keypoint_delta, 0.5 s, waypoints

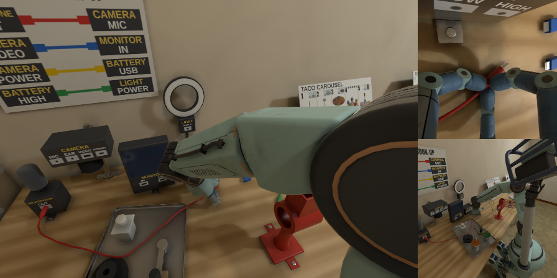R 14 478 395, 33 85 40, 94 -26 -22, 6, tips 0 -10 132, 11 6 131, -9 6 132. Base. Camera 486, 0 56 83, 100 0 0

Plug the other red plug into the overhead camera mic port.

R500456500506498499494502501t500505497i494497497m507495496 B500500500
